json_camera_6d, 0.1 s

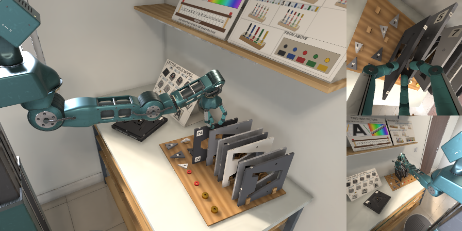R 187 33 1121, 25 84 49, 40 37 -84, 30, tips 0 -24 152, 20 11 153, -20 12 152. Base. Camera 1713, 1 -83 -55
{"arm": {"position": [0.187, 0.033, 1.121], "rotation": [0.881, -0.405, 0.244, 0.401, 0.367, -0.839], "gripper": 0.030, "thumb": [0.000, -0.024, 0.152], "index": [0.020, 0.011, 0.153], "middle": [-0.020, 0.012, 0.152]}, "base": [0.000, 0.000, 0.000]}

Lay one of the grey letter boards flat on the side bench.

{"arm": {"position": [0.187, 0.039, 1.126], "rotation": [0.881, -0.405, 0.244, 0.401, 0.367, -0.839], "gripper": 0.030, "thumb": [0.000, -0.024, 0.152], "index": [0.020, 0.012, 0.153], "middle": [-0.020, 0.012, 0.152]}, "base": [0.000, 0.000, 0.000]}
